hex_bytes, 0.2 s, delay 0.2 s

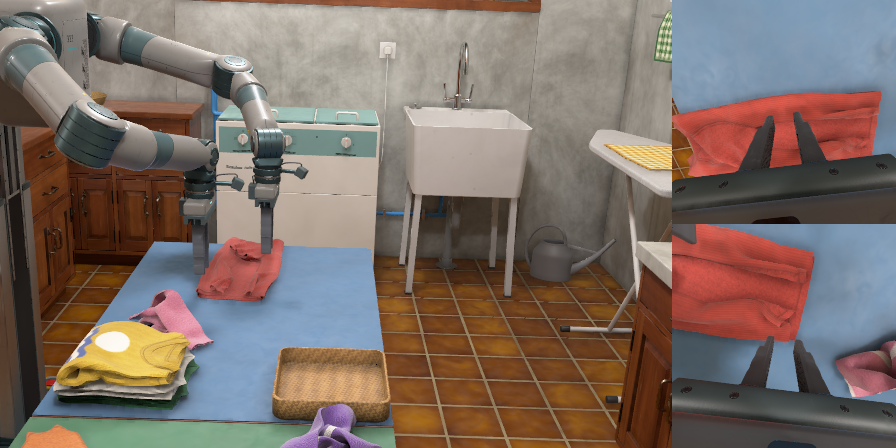R -287 626 1659, 0 100 0, -3 0 -100, 32. L -150 626 1812, 0 100 0, -2 0 -100, 31. Base. Camera 1476, 1 30 95, 100 -3 0

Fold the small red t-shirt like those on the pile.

8007F97FD800800800C467FB7FE802800800800C26800800800
